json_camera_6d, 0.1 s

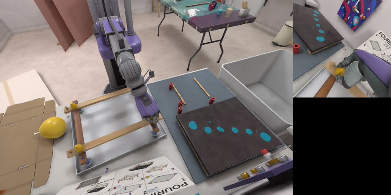R 23 88 615, 4 63 78, 56 63 -54, 21, tips 16 29 122, 24 65 123, 6 64 123, -8 28 64, -17 30 57. Base. Camera 639, -3 -64 -76
{"arm": {"position": [0.023, 0.088, 0.615], "rotation": [0.829, -0.457, 0.323, 0.558, 0.630, -0.541], "gripper": 0.021, "thumb": [0.016, 0.029, 0.122], "index": [0.024, 0.065, 0.123], "middle": [0.006, 0.064, 0.123], "ring": [-0.008, 0.028, 0.064], "little": [-0.017, 0.030, 0.057]}, "base": [0.000, 0.000, 0.000]}

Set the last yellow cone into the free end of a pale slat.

{"arm": {"position": [0.023, 0.089, 0.616], "rotation": [0.829, -0.456, 0.324, 0.558, 0.630, -0.539], "gripper": 0.022, "thumb": [0.016, 0.029, 0.122], "index": [0.024, 0.065, 0.123], "middle": [0.006, 0.065, 0.123], "ring": [-0.009, 0.028, 0.064], "little": [-0.017, 0.031, 0.058]}, "base": [0.000, 0.000, 0.000]}
